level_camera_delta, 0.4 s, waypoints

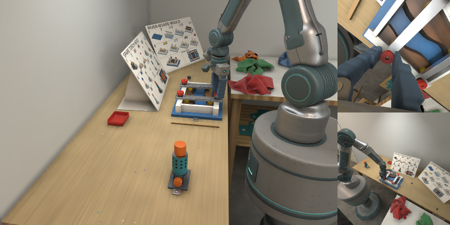R 208 518 1130, -1 100 -1, -28 0 96, 30. Base. Camera 598, 0 48 88, 100 0 0

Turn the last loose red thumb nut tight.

R514499499500610499470 B500500500
